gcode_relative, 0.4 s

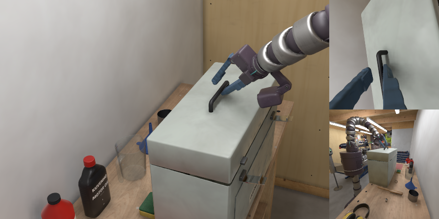R 510 96 435, 64 -32 -69, -73 2 -69, 30. Camera 173 1185 1061, 39 -76 -52, -90 -43 -5

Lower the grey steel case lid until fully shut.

G91 G1 X-2.6 Y-0.2 Z-2.7 A-0.3 B-1.4 C-0.1 S30.2
